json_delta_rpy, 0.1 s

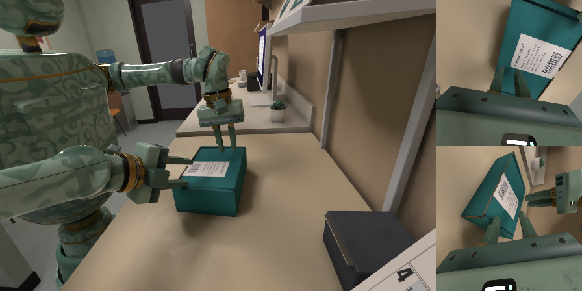R 477 -105 110, 48 75 -45, 24 38 89, 40. L 564 9 118, 11 1 -99, -99 -1 -11, 23. Base. Camera 650 -502 364, -19 89 -42, 98 17 -9

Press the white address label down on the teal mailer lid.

{"right": {"position": {"x": -8.4, "y": -16.1, "z": 6.2}, "rotation": {"roll": 0.7, "pitch": -0.1, "yaw": -1.1}, "grip": 0.54}, "left": {"position": {"x": -4.6, "y": 21.7, "z": 4.6}, "rotation": {"roll": -0.1, "pitch": -1.0, "yaw": -0.2}, "grip": 0.33}}
